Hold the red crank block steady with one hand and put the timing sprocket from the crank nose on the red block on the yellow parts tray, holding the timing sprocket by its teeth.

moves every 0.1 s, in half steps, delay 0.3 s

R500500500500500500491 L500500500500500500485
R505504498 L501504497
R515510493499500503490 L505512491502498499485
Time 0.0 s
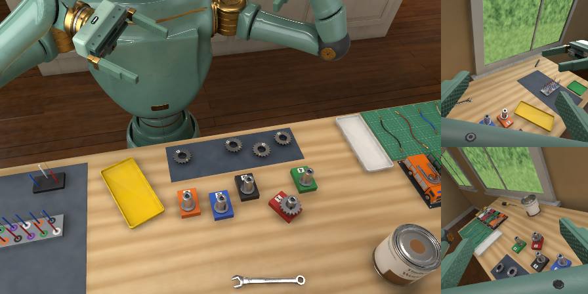C552 R474594381591525467461522411110e368620378 L520580409451526417415508553110e585627445

R528518485499498507500 L512526482506494499500
R543528479500496511491 L518538472508490499485
R557538470499496513500 L523552463510488498500
R567546464498496516491 L529564457513486499485
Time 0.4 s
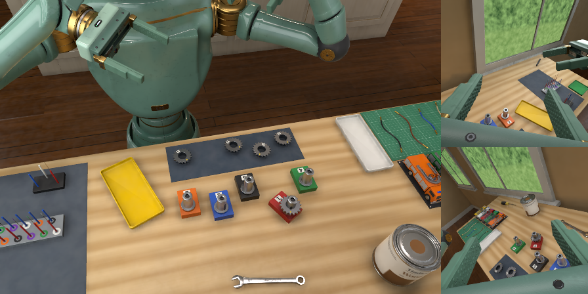C552 R478596379591527467461521410091e370620377 L521583406453528417414508551080e585629446

R572550461498496516500 L533570450513486499500e503550523
R574550460498496516500 L533570450513486499500e500544520
R573550458498496516500 L532570449514484498500e500538520
R573550458499496518500 L532572449514482498500
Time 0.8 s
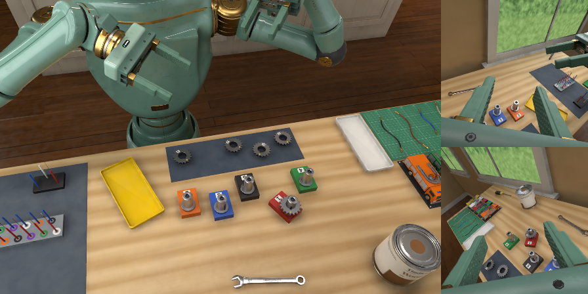C552 R492606371588537470462516409073e382621374 L527596397461535415410504543050e586638451

R573550458497496519500 L531572451513482499500
R573550458497496517500 L533572450513484499500
R573550458498496516500 L533570450514484498500
R573550458498496516500 L533570450514484498500
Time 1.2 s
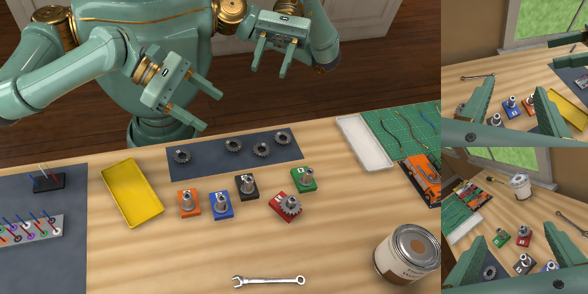C552 R508617362583548473464510407073e397620373 L534612386472545415405502533050e586646455

R573550458498496516500 L533570450514484498500
R573548458498496516500 L533570450512484497500e490522493
R566544462498496514500 L528564455510486498500e488522488
R558538468497498512500 L522554462510488498500
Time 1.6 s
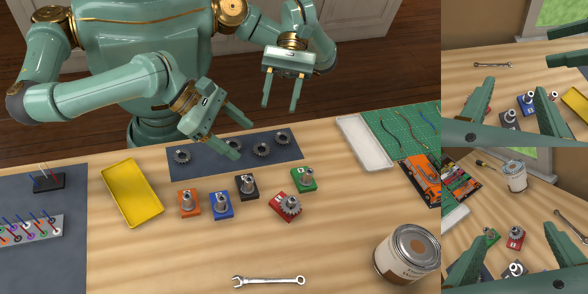C552 R524629353577558475466505406073e414620375 L541628374482554418402500522050e585650457

R544528476498498510500 L518538472508490499500
R530516484499500507500 L513526481504492500500
R516508491 L507514490
R506502495498500501500 L501504497502498499500
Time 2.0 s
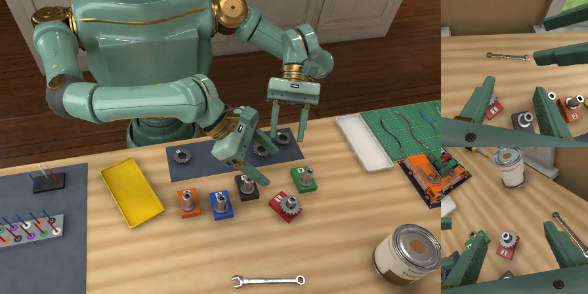C552 R537638346572566477469501405073e431619381 L547640366490561421401500513050e583653455

hold
hold
hold
hold
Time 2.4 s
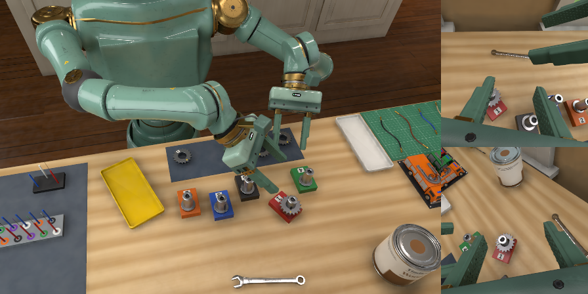C552 R539639344571567477469500405073e435619383 L548642365491562422401500511050e583654455

hold
R499496503 L498496501
hold
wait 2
Le505492506
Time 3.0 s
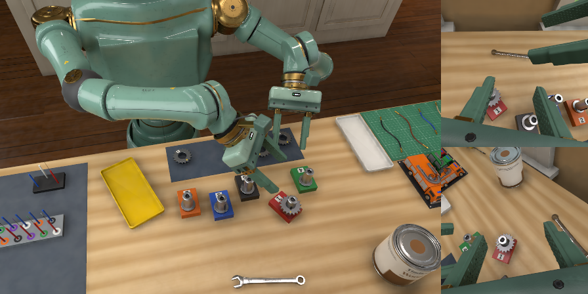C552 R539639344571567477469500405073e435619383 L548642365491562422401500511050e583654454

Le516472517
Le521460523
Le521456523
Le516462521
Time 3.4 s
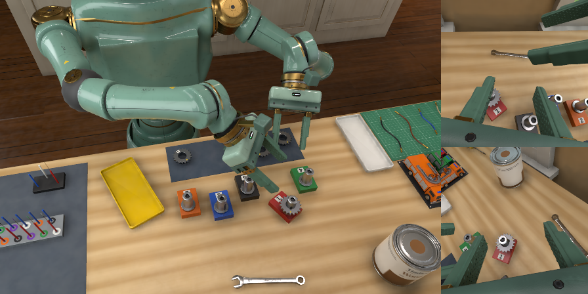C552 R539639344571567477469500405073e435619383 L548642364492562422401500511050e585651456

hold
L499498503
hold
hold
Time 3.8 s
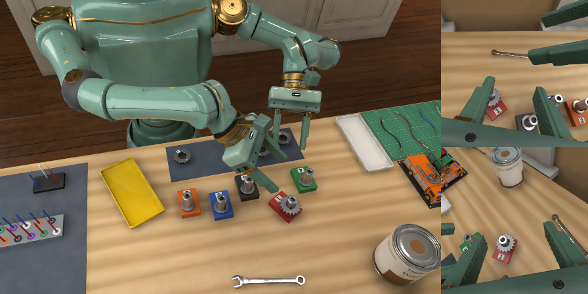C552 R539639344571567477469500405073e435619383 L548642365492562422401500511050e588644459

hold
R498502501 L500502500
R500514500e497510493 L500514500e504510500
R501530497e495522485 L499530498e507522497
R500544496e493536479 L499542498e508536494
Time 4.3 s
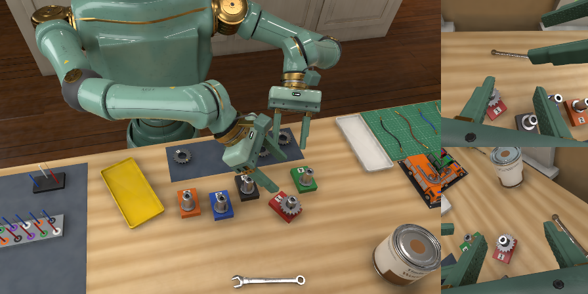C552 R539639344571567477469500405073e435619383 L548642365491562422401500511050e588644460

R498552496502500499500e491542475 L501550497501500502500e507542497
R498552501e491544475 L500552500e508542499
R499548503e494542476 L498550501e508542499
R500544500e495540478 L500544500e507540497
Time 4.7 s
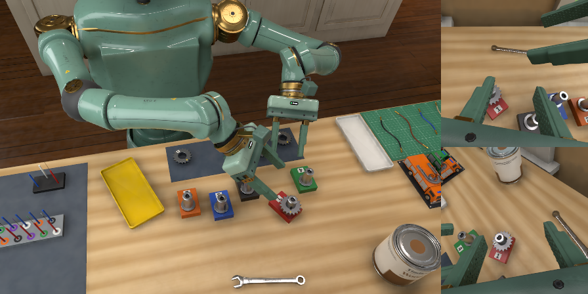C552 R539648343571567477469501405073e433626379 L548651364491562422401500511050e589651459

R500536500e496536480 L500536500e508536494
R499538503501500502500e497536477 L499538503e508536494
R499540503e495538478 L499540503e508540494
R498544501e494542476 L501542502e508542494
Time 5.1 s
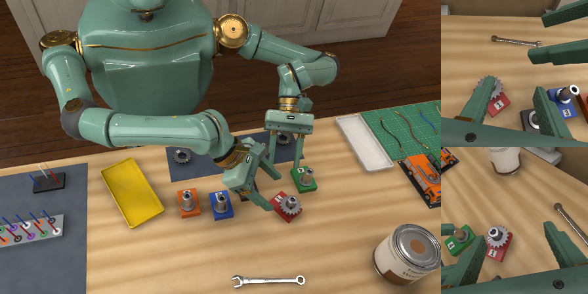C552 R539658343571567477469501405073e431635374 L548661364491562422401499511050e591659459

R498540501e493540475 L499540503e508540494
R500536504e494538476 L497538503e508538494
R500526504e495532478 L499528503e508534492
R498512505497500499500e495520485 L499514503e506524493
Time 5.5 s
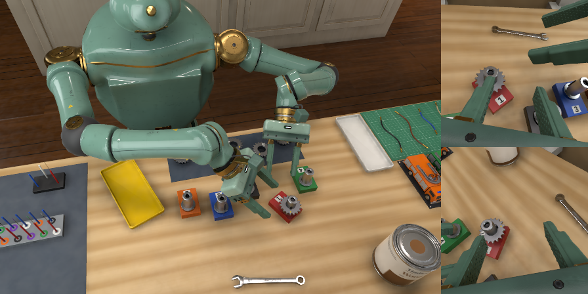C552 R539668343570567477469501405073e430644369 L548671364491562422401499511050e593668458

Re497504493 L498502505499500498500
hold
R499500503
L499502498
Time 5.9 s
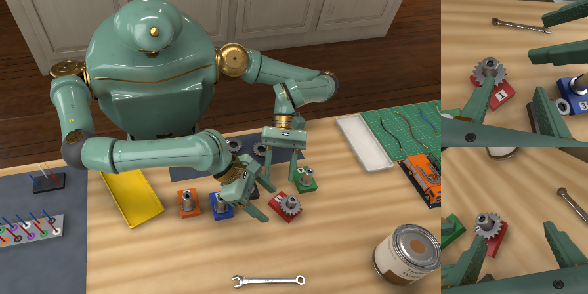C552 R539671344571567476469500405073e429648365 L548674365491562422401500511050e594673457

hold
L500502500498500501467
L500506500496500502500
L499512498492500501460
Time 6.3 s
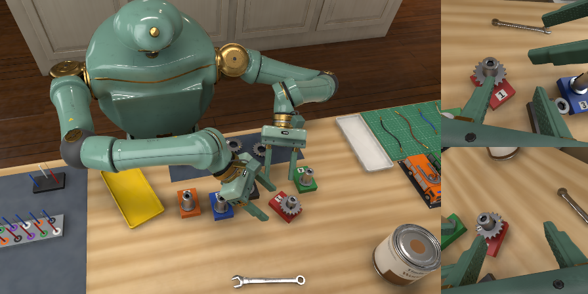C552 R539671344571567477469500405073e429648365 L548674365492562422401500511050e594673457

L498518495486500502480
R502500504 L498524490481500502500
R507500506 L500530489477500502500
R515502509 L497534488476500504500
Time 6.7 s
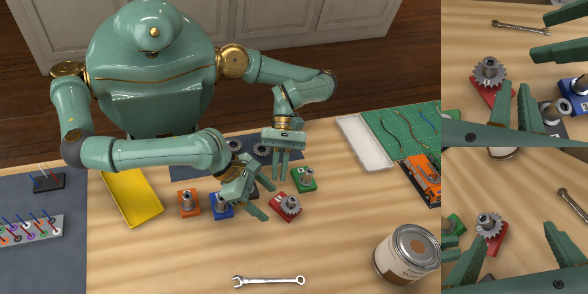C552 R539671344571567477469500405073e429648365 L548677364491557418401500511000e594675461

R522504514 L495534489477500503500
R528506518 L495532489484500503500
R534506522 L498530490
R537506523 L500526489
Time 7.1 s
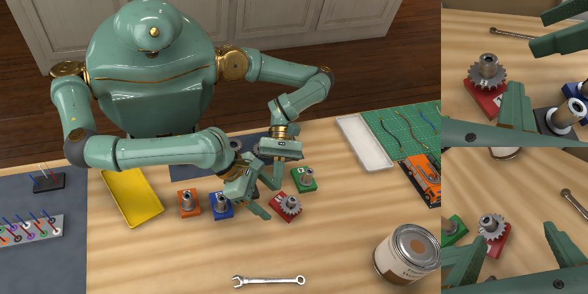C552 R542672346571567477469500405073e432648367 L547684361490542410401500511000e593678468

R533504520 L499520492
R527504516 L498516495
R519502513500498500500 L499514498
R513502510 L499516498
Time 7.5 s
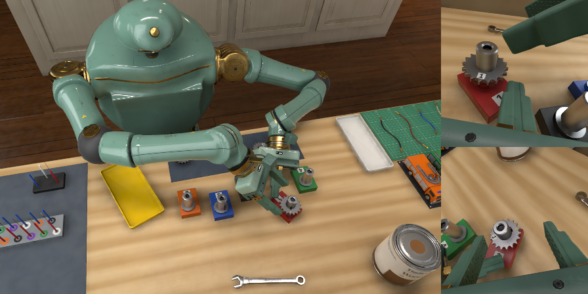C552 R549673350571567477469500405073e440648370 L547690359490539409401499511000e592684468

hold
hold
hold
R500500500
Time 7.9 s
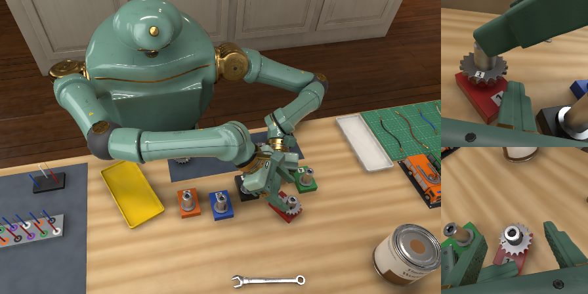C552 R552674352571567478470500405073e443648372 L547691358490537408401500511000e591685468

R503504501
R508514499
R514528498
R522540499501502502500
R522544499
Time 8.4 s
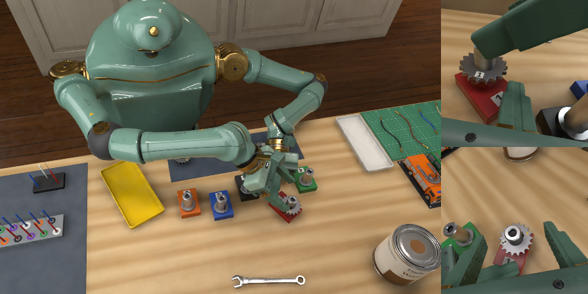C552 R553675352571567478470500405073e443649373 L547691358490537408401500511000e591685468

R517538499
R510530498
R505526498
R504522498
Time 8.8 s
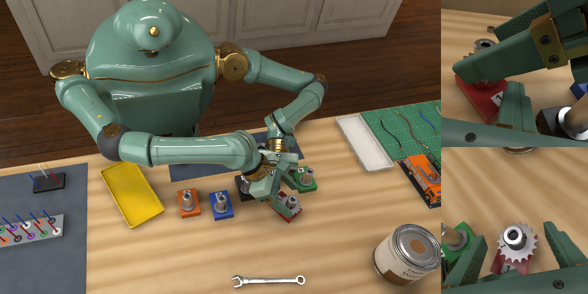C552 R557684352570568477469500405073e447654375 L547691358490537408401500511000e591686468

hold
hold
R500500500501500502460
R500500500501500502460
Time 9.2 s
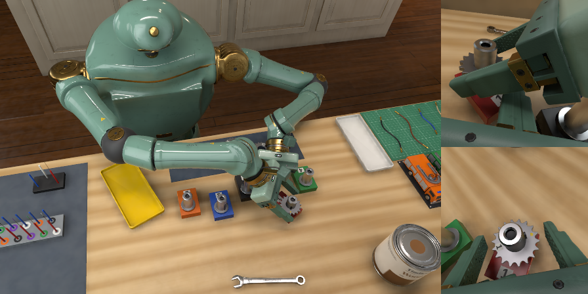C552 R558688352570568477469500405073e448656375 L547691358490537408401500511000e591685468

R502500499500500500460
R502500499500500500490
R500500500500500500490
R500494500500500500490
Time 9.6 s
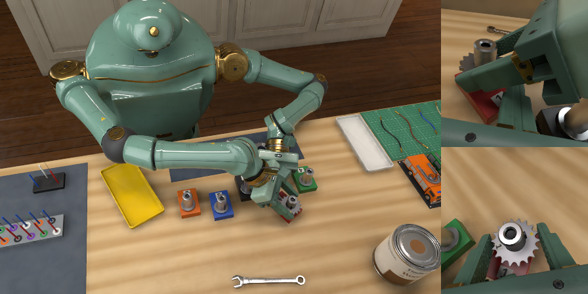C552 R558688352570568477469500405057e448656376 L547691358490537408401500511000e591685468

R502486499
R502476499
R502470499
R502466499
R502466499
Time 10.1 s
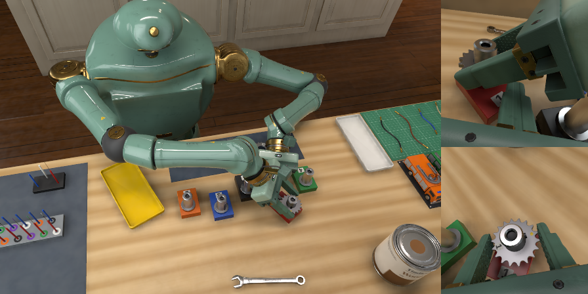C552 R558685352569568477469500405057e449655376 L547691358490537408401500511000e591685468

R502464499
R500466500
R500472500
R502478499
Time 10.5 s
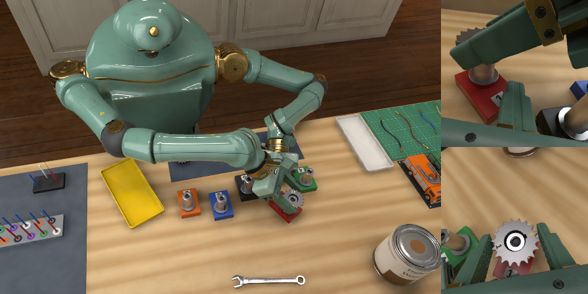C552 R558678352569568477469500405057e449650377 L547691358490537408401500511000e591685468

R502486499
hold
hold
hold
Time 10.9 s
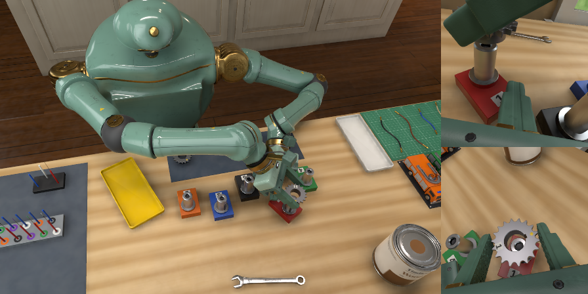C552 R558673352569568477469500405057e450648378 L547691358490537408401500511000e591685468

hold
hold
R500502496
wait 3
R487498499500504500500
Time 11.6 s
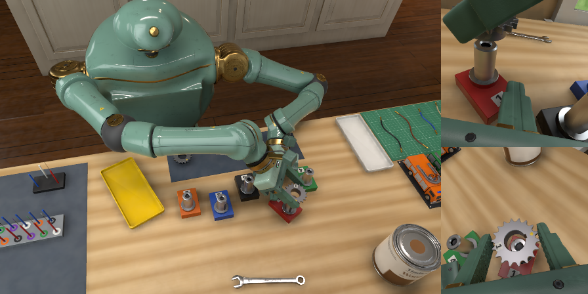C552 R558673352569568477469500405057e450648378 L547691358490537408401500511000e591685468

R469496499500508500500
R442492497500516500500
R421490496500524500500
R404488495501528502500
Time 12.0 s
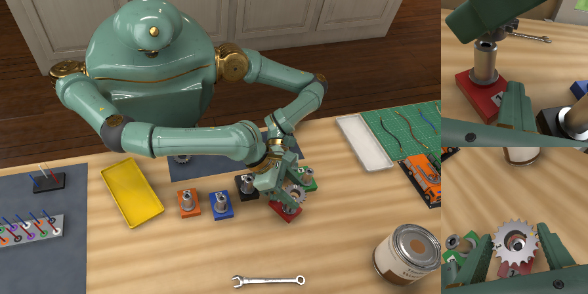C552 R556673352569568475467500406057e446647375 L547691358490537408401500511000e591685468

R393488495501532502500
R386490496501534502500
R385494497501534502500
R385496499501534502500
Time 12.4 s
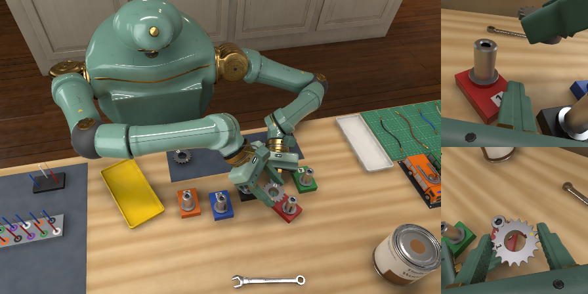C552 R538671351564567463450500413057e429640367 L547691358490537408401500511000e591685468

R386498500501534502500
R384502501501534502500
R385504503503536501500
R385508503503536501500
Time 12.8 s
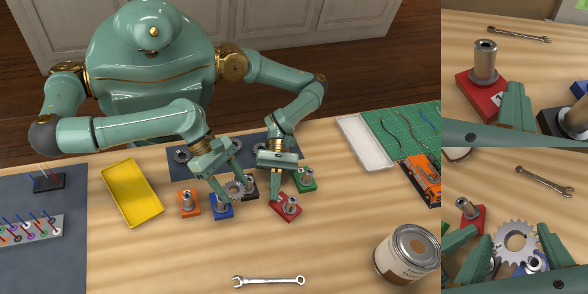C552 R513669351553567448430500428057e411633364 L547691358490537408401500511000e591685468

R386512505502534504500
R385514507502534504500
R385514507501536502500
R390518508501536502500
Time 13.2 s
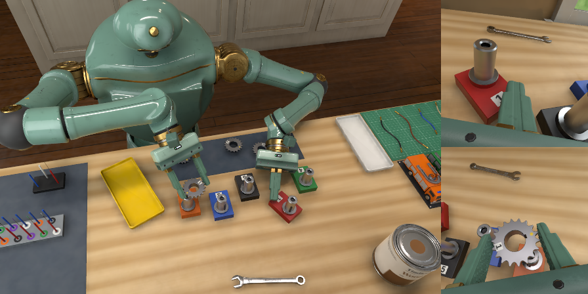C552 R488670352539567437415501448057e396628365 L547691358490537408401500511000e591685468

R398526508501536502500
R426544507501532502500
R458562504501530502500
R481572502499526503500e546500490
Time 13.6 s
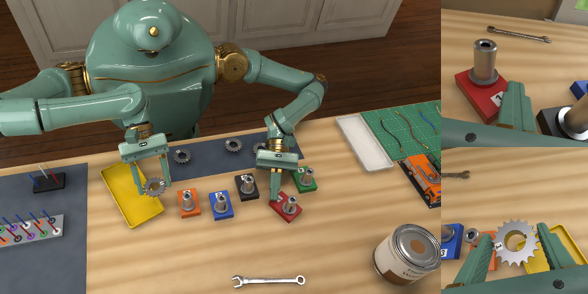C552 R464674354522568430404501471057e384625368 L547691358490537408401500511000e591685468

R492566501499520503500e556492497
R496548502501512502500e536494497
R499534503e521500497
R501524502e513500499
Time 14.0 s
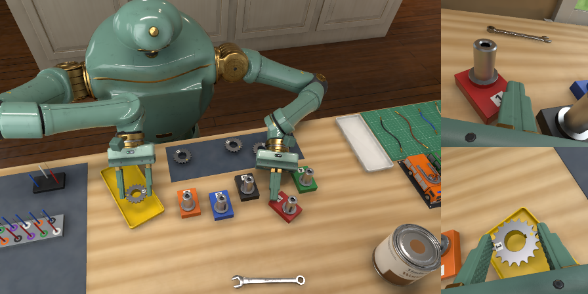C552 R456687355507568427400500491057e391626367 L547691358490537408401500511000e591685468

R502518499e512498501
R502512499
hold
hold
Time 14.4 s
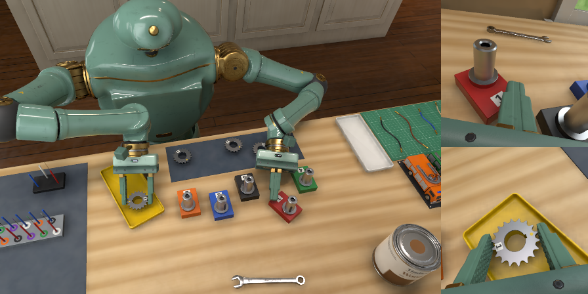C552 R455694355504568427400500495057e395625367 L547691358490537408401500511000e591686468

R501508497
R501506497503500501510
hold
hold
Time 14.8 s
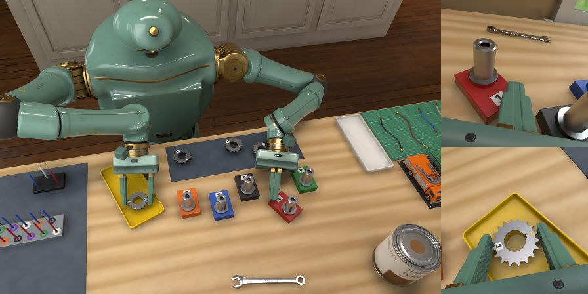C552 R455694355504567426400500495057e395625367 L547691358490537408401500511000e591686468

hold
R500498500
R501488502
R500474504 L501514502
R501458506 L502506504
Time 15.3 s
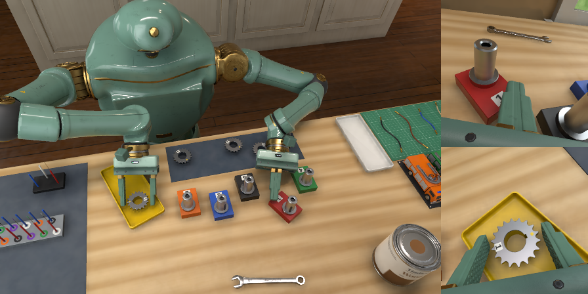C552 R456695355504568427400500495067e395625367 L547691358490537408401500511000e591686468

R501442508 L502494505
R500428511 L503472512
R498418514500500500540 L502450519505500498500e512452503
R497420517500500500540 L502436523514500498500
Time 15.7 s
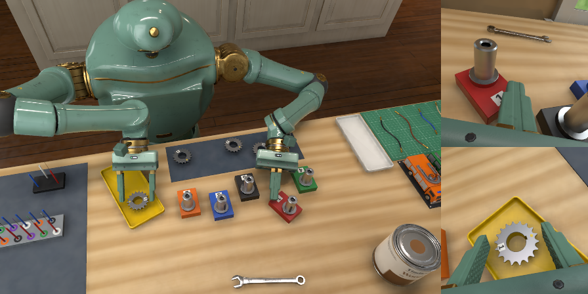C552 R456688356504568427400500495067e392621369 L547691358490538408401499511000e592684468

R499430513500500500538 L502426523523500498500
R499450507 L503422523529500496500
R498468505 L502422523529500496540
R500484504 L499430522527500497540
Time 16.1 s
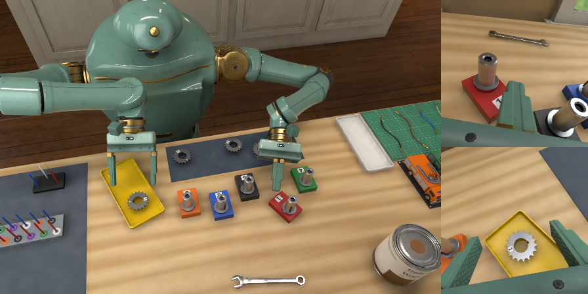C552 R455671359504568427400500494107e388612376 L547679362491545411401499510000e594674465

R501494502 L500440520523500497540
L501456513516500497540
L501472508511500500540
L500486504504500500540
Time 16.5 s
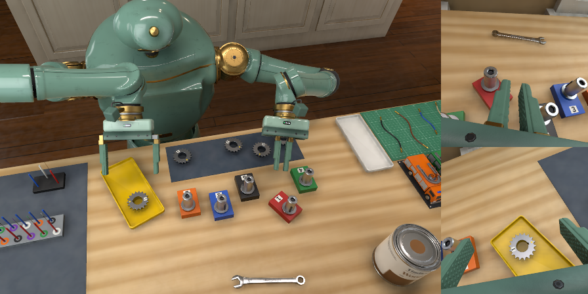C552 R455665360504568427400500494110e387610377 L548663367492562422401500510039e594668452

L499494503500500500530
hold
L500500500500500500500
hold
